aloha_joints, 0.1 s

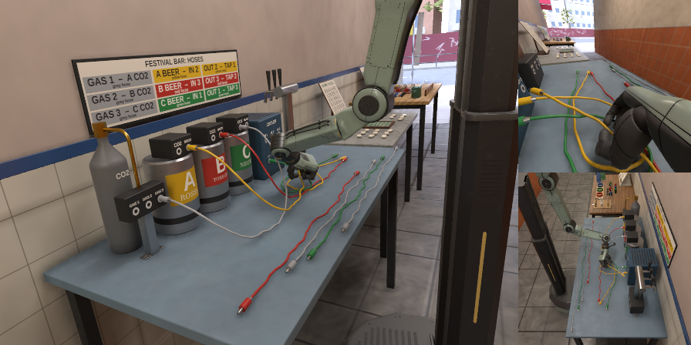R joints 14 5 67 -49 -81 153, 440 -279 830, 32 -44 -84, -81 -59 0, 0, tips 22 42 129, 24 70 131, 8 52 89, -14 48 79. Torso joints 838. Base. Camera 130 1064 1309, 32 -90 -31, -95 -31 -9
[0.239, 0.087, 1.175, -0.851, -1.415, 2.675, 0.00, 0.022, 0.042, 0.129, 0.024, 0.070, 0.131, 0.008, 0.052, 0.089, -0.014, 0.048, 0.079, 0.838, 0.000, 0.000, 0.000]

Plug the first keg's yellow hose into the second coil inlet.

[0.239, 0.087, 1.174, -0.851, -1.415, 2.675, 0.00, 0.022, 0.045, 0.129, 0.025, 0.065, 0.131, 0.007, 0.053, 0.089, -0.014, 0.049, 0.079, 0.838, 0.000, 0.000, 0.000]
